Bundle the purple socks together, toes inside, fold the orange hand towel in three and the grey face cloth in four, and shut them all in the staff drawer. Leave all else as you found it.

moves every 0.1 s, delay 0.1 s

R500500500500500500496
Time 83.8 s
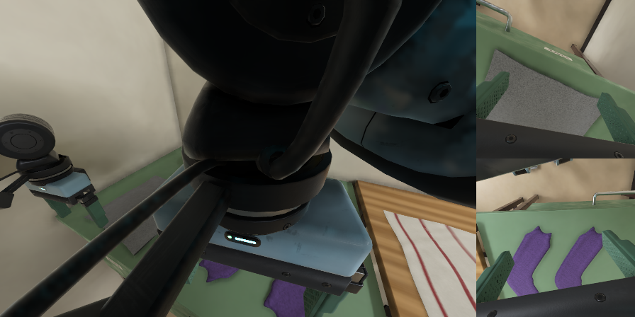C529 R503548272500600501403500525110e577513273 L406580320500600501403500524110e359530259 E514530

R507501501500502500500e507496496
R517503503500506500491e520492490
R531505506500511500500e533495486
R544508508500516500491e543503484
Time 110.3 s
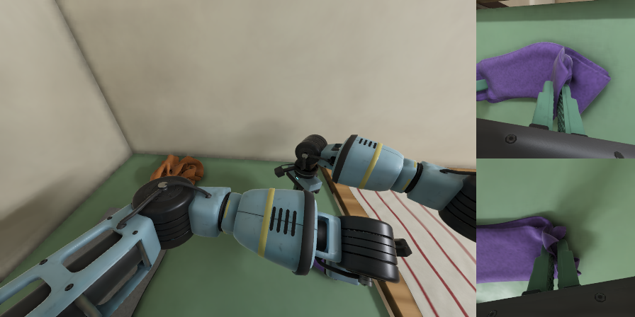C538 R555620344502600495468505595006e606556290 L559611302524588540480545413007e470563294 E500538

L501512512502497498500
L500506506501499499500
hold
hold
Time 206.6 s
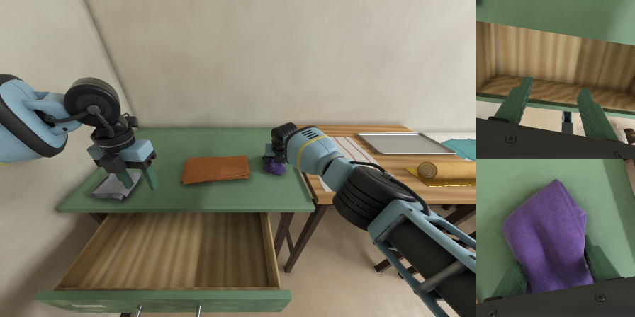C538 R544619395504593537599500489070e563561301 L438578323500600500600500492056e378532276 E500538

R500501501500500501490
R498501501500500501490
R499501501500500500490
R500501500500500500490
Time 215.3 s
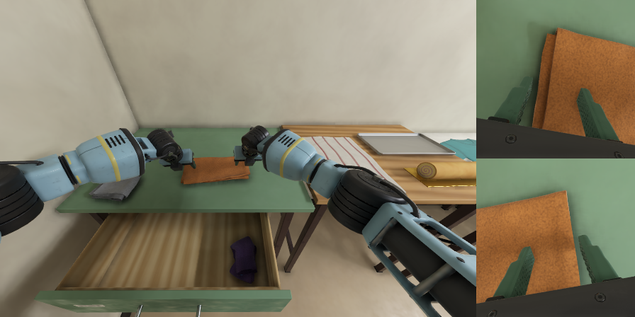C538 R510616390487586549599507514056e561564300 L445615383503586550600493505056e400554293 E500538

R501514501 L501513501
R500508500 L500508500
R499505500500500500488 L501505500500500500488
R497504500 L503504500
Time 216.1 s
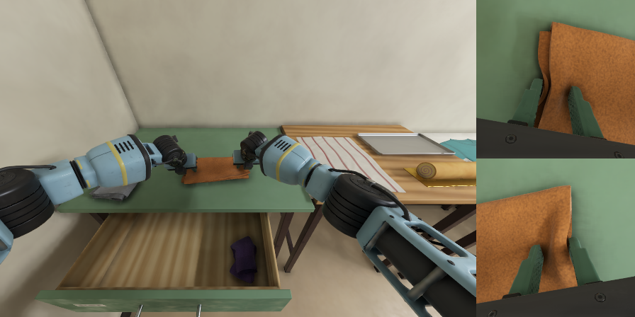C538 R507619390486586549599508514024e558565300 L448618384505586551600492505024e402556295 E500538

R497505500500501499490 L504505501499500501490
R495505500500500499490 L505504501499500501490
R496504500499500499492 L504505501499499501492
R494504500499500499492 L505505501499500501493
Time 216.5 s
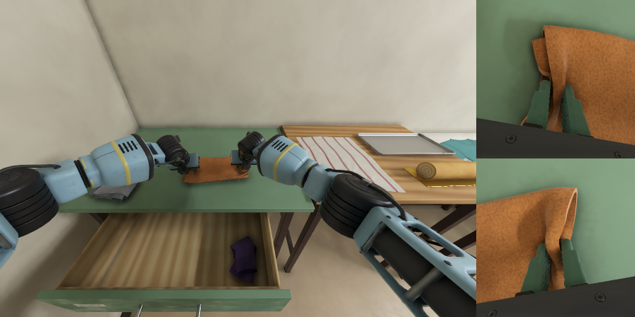C538 R505619390486586549599508514011e556565300 L450618384504586551600492505009e404556295 E500538

R496505500499500499494 L504504500499500501495
R497504500500500499495 L503504500499500500495
R499504500500500499495
R499505500499500500495
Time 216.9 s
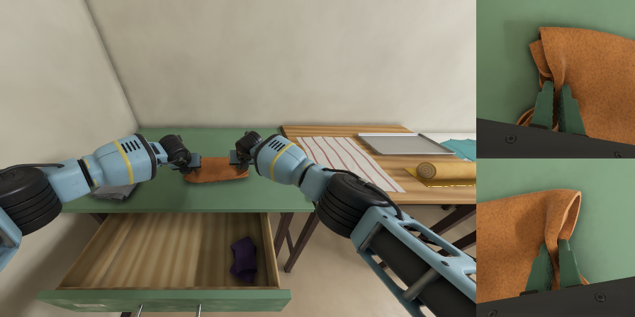C538 R504618390487586550599507514009e554565300 L451618384504586551600493506008e405556296 E500538

R499505500499500500495
hold
hold
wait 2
R500495496498500500500 L501495496499501500500
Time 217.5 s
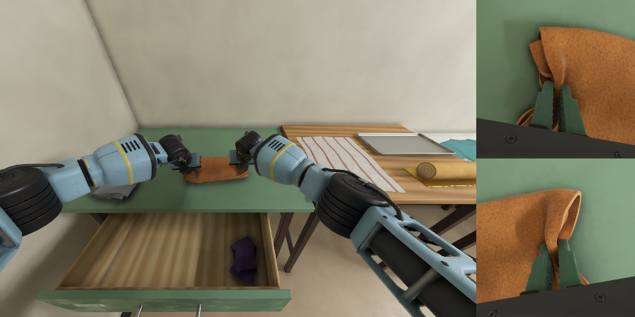C538 R504618390487586550599507513009e554565300 L451618384504586551600493506008e405556296 E500538

R500483490497500500500 L500483491497502500500
R501469484496501499500 L498469484496502500500
R500461477495502499500 L496461477495502500500
R496468469495502500500 L493468470495502500500
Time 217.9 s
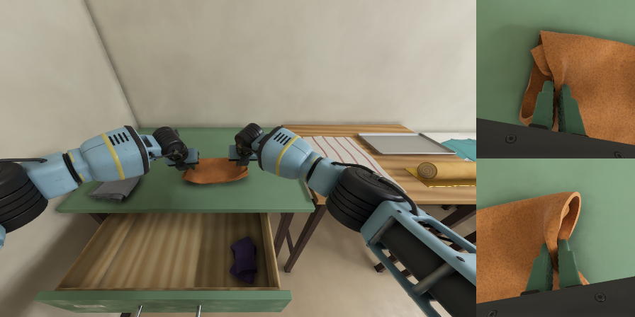C538 R504607383488588545599507511008e562560301 L451606377505589546600492503008e399550293 E500538

R492480462495502500500 L489481465495502500500
R488492456495502499500 L486492460495502500500
R484499451495502499500 L483499456495502500500
R483503448494502500500 L482503454495502500500
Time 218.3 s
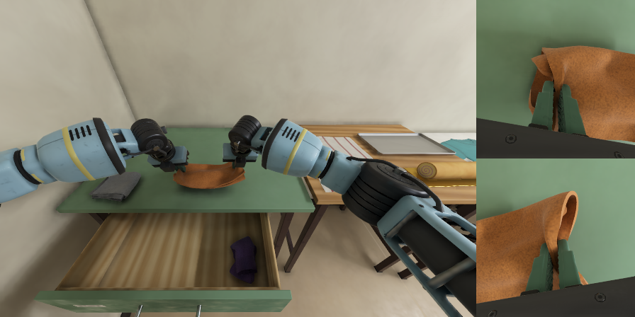C538 R499602365490591540599508508008e568559301 L445601361506591540600492501008e386547285 E500538

R483504448494502500500 L482503453495502500500e470497474
R484504449495502499500 L482503453495503500500e472496473
R483504448495502499500 L482504453495503500500
R482503448495502500500 L482504453495502500500
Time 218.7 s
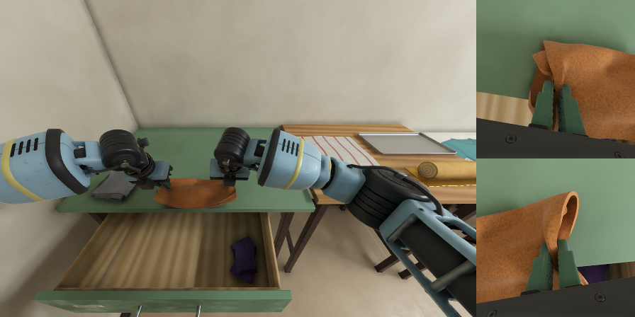C538 R491602343491593534600508505008e569561300 L438602340508594534600492498008e374546273 E500538

R483505449494502500500 L482505454494502500500
R486510455494502499500 L484510459494502500500
R487516461495502499500 L487516465495502500500
R490524469496502499500 L490525472496502500500
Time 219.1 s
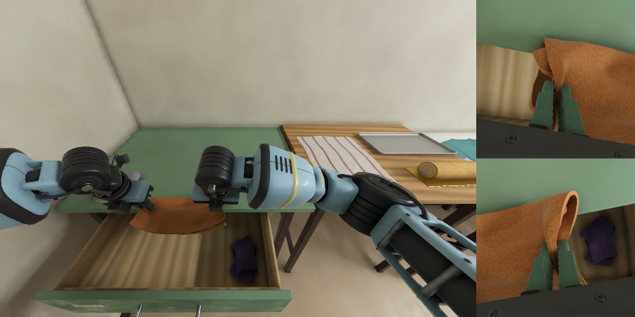C538 R485606323492596528600508501008e564566300 L431606323509596527600492497008e365547261 E500538

R493532476496501500500 L493532478496501500500e493508487
R496540485497500500500 L496539485497501500500e497509494
R498546491497500500500 L498546491497500500500e500512500
R499551494497500500500 L499551494497500500500e504517505
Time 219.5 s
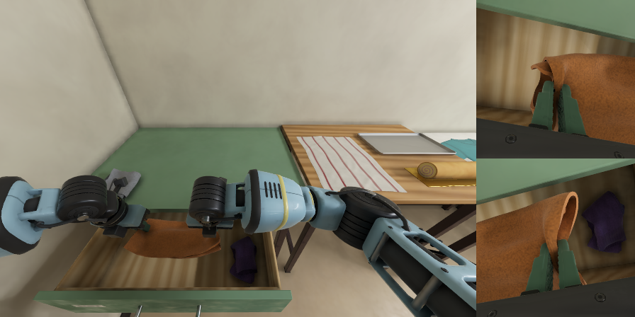C538 R482623316493597523600507500008e563575297 L428623316509597522600492496008e364552258 E500538

R499551496497500500500 L500551496497500500500e506517508
R500552497497501500500 L500552496e508518509
R501551497498501501500 L500551497498501500500
R501547497498500501500 L500547498498501499500
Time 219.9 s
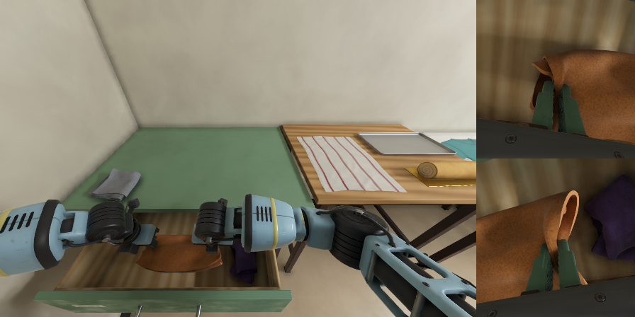C538 R482646314493598519600508500008e562586292 L428646314509598518600492497008e367560262 E500538

R501540498 L499540498
R501533499 L498533499500500500500
R502528500500500500536 L498527500500500500536
R502521500 L498520500500500500500
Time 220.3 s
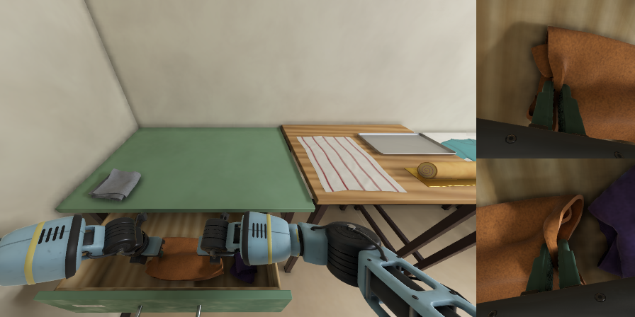C538 R483662314492598518600508500008e561592288 L428661314509598517600491497018e371568264 E500538

R503513500 L497513500e503503503
R508507500 L493507500
R513505500 L488503500
R509502500 L491501500
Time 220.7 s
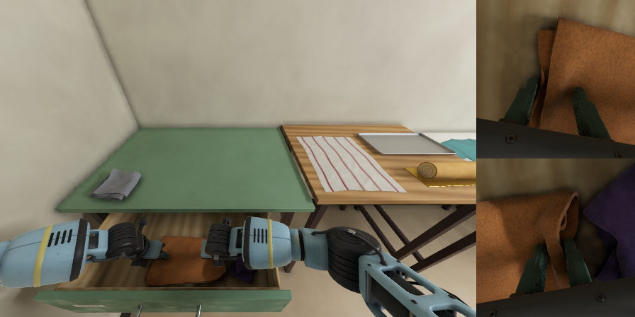C538 R486665314492598518600508500037e563594287 L425665314509598517600491496044e370568264 E500538

hold
hold
hold
hold
R502489500 L493492500
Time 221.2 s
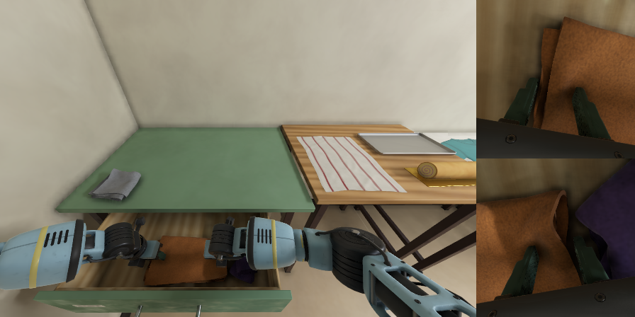C538 R487665314492598518600508500044e564594287 L424665314509598517600491496044e370568263 E500538

R504476500 L488481500
R504460501e509481512 L489466500
R502450500 L494455500
R501444500 L497449500
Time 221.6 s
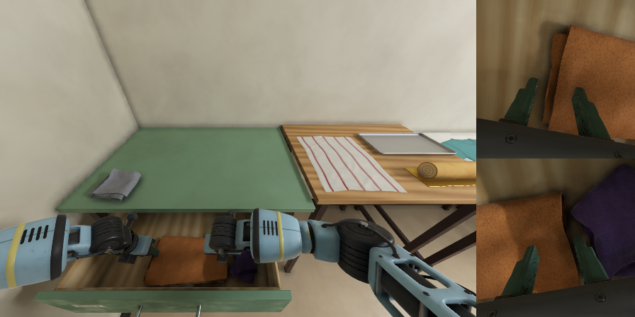C538 R488649314492598518600508500044e568587291 L420651314509598517600491497044e365561258 E500538

R500445500 L499450500
R500445501 L499449500500500502500e493479492
R500445500 L499449501500501503500
R501446500 L498450501500501504500
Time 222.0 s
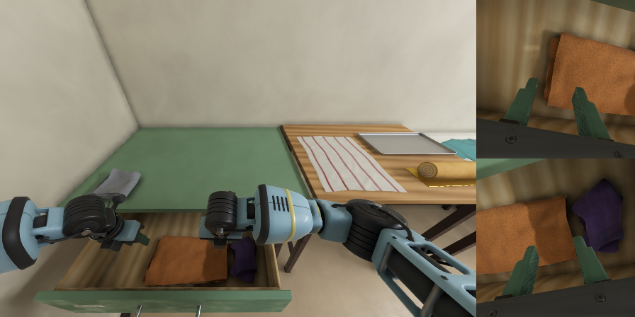C538 R488625313492598518600508500044e569577296 L419628314507598518600493496044e362552253 E500538

R500447500 L497450503500501504500
R500460500 L494457508500501505500
R500474500 L490464515500501505500
R500487500 L484472523500501504500
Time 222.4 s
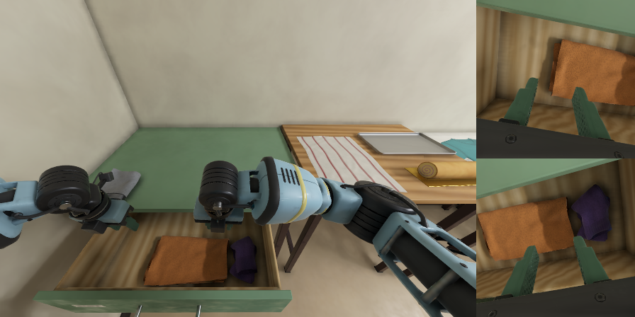C538 R488607314492598518600508500044e568568299 L417609317501598518600500495044e361547254 E500538

L479479530500501504503
L475486537500501504500e509492517
L473490542500501504500e510492519
L471492543501501505500
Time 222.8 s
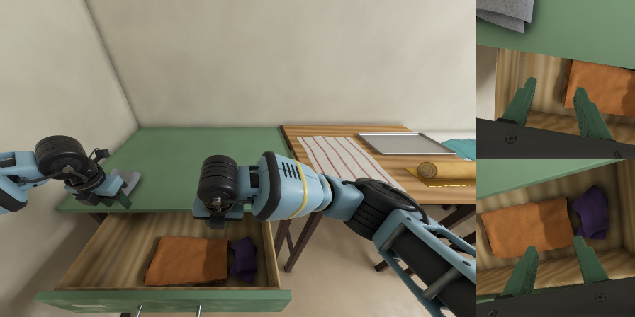C538 R488606314492598518600508500044e568567299 L406602332496598518600505493047e365544260 E500538

L471493543501501505503
L472493543501501504500
L475497541501501504500
L482508535501500504500
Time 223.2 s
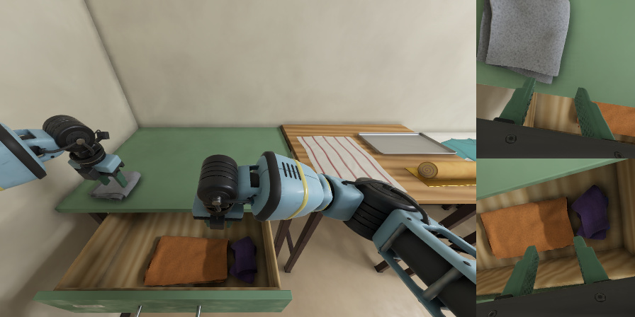C538 R488606314492598518600508500044e568567299 L395599350491598518599511492050e371543269 E500538

L491518528501500503500
L496519519
L498515512
L500508505500500501500
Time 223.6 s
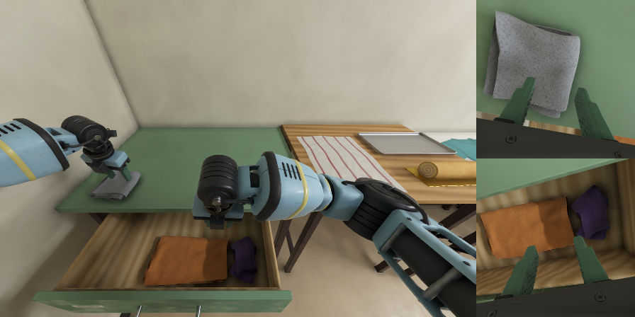C538 R488606313492598518600508500044e568567299 L392606359488598518599514492050e376546275 E500538

L500503501
hold
hold
hold
hold
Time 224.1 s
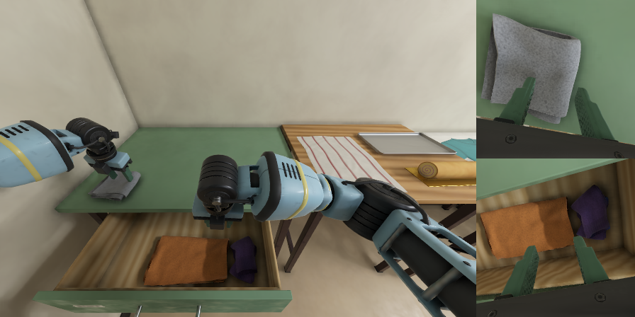C538 R488606313492598518600508500044e568567299 L392606359487597518599514492050e376546276 E500538

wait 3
L501504500
L503512502
L504517503
L504518504
L504518503
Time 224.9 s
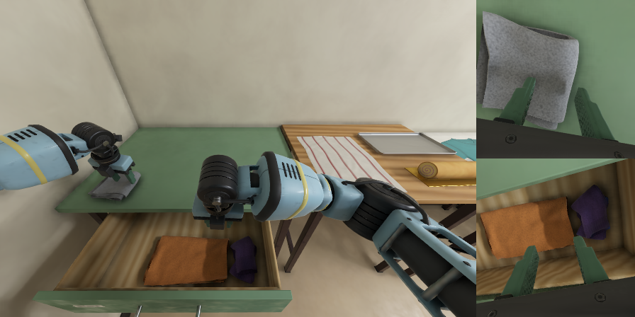C538 R488606313492598518600508500044e568567299 L393612360487598518599514492050e378549277 E500538

L503518502
L501514501
L500509500
L499505500500500500490
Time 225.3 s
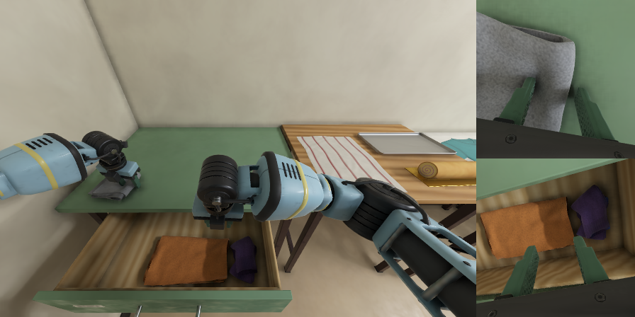C538 R488606314492598518600508500044e568567299 L394618361487597518599515492050e379551278 E500538

L497504500
L495504501500500499480
L495504500
L496504500500501499490
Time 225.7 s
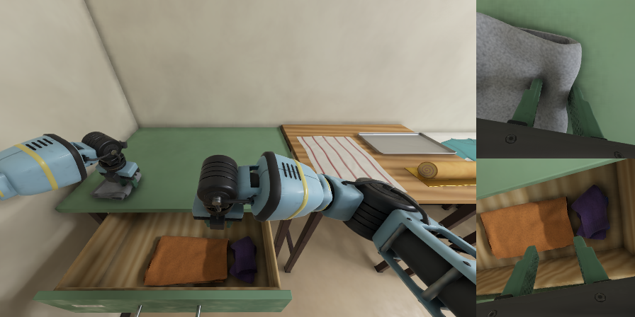C538 R488606314492598518600508500044e568567299 L393618362487597519599515492030e379551278 E500538

L494505500
L495505500499500499490
L494504501499500500490
L494505501499500500493
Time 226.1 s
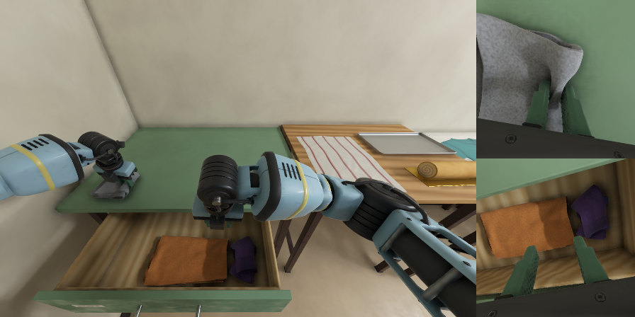C538 R488606314492598518600508500044e568567299 L391617362487597519599515491014e378551278 E500538

L493505500500500500493
L494505500500500499494
L496505499499500500494
L497505499499499500495
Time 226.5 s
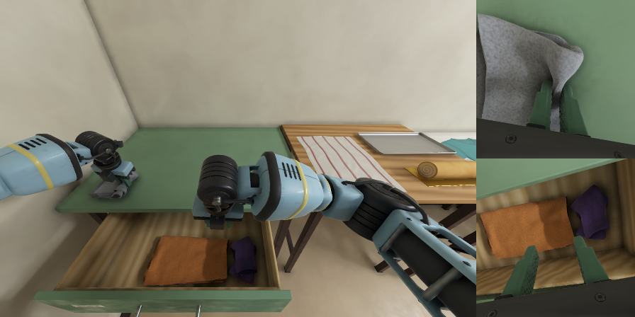C538 R488606314492598518600508500044e568567299 L389617362488597519599514491011e378551278 E500538

hold
hold
L498505499
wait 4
L499492498500500502500
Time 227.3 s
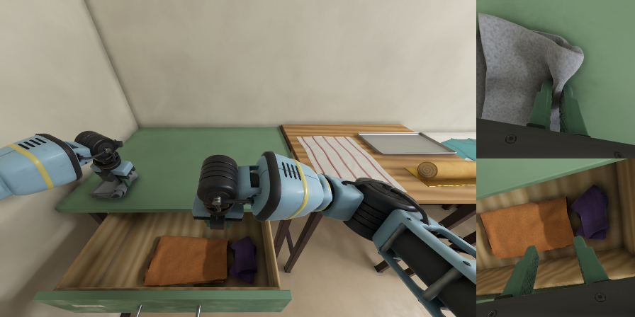C538 R488606314492598518600508500044e568567299 L389617362488597519599514492011e378551278 E500538

L498480496500499504500
L499465494500498507500
L500455491500498509500
L501454486500498510500
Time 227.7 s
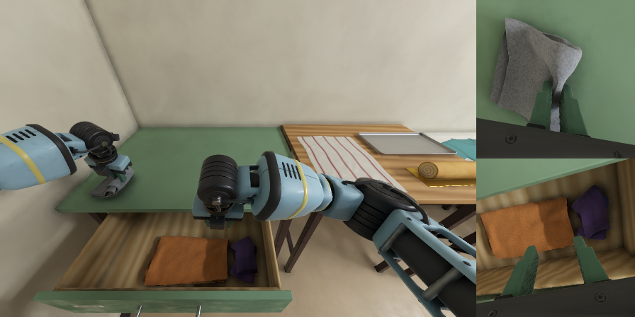C538 R488606313492598518600508500044e568567299 L389603359478596519597523493011e376546276 E500538

L501464479499498510500
L503477468500498509500
L505488459500498509500
L506495452500498509500e484495478
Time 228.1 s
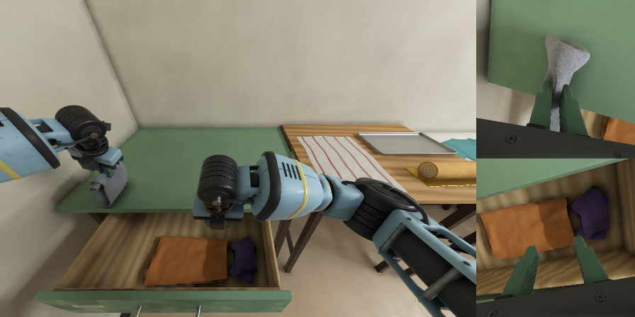C538 R488606313492598518600508500044e568567299 L390592346465592519593536496011e371541269 E500538

L507500449499498509500
L506505450499497510500
L505510455499497509500
L504517462499498507500
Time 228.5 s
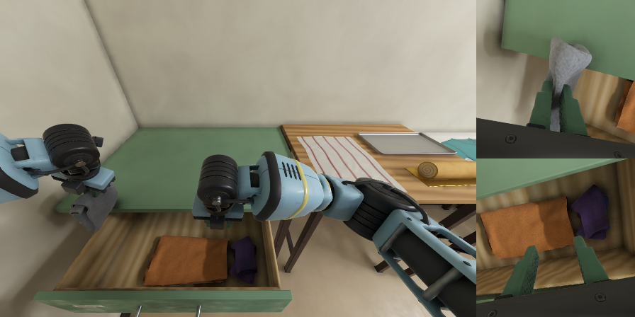C538 R488606313492598518600508500044e568567299 L393594326452586518587549499011e365542261 E500538

L503525469500499505500
L501534477500499503500
L500542485e499512498
L499548492e501512502
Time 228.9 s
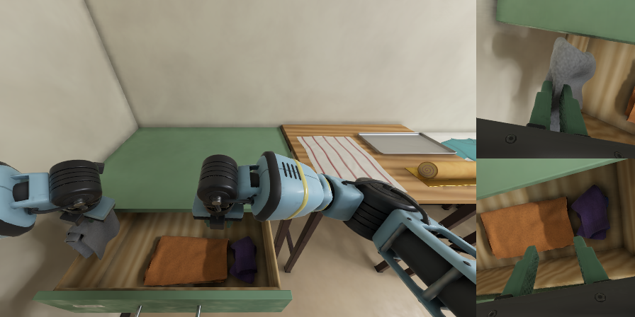C538 R488606314492598518600508500044e568567299 L394608315448584517585553500011e364547258 E500538

L499550495e503515505
L499552496e505519507
L499552496e506518508
L501548497
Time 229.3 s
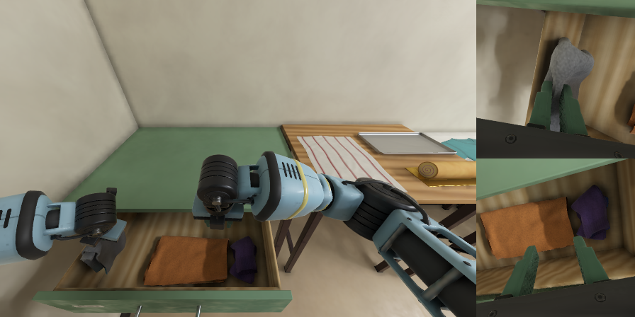C538 R488606314492598518600508500044e568567299 L393630313448584517585553500011e366554261 E500538

L505542498
L511534498
L517526499500500500500
L520523500
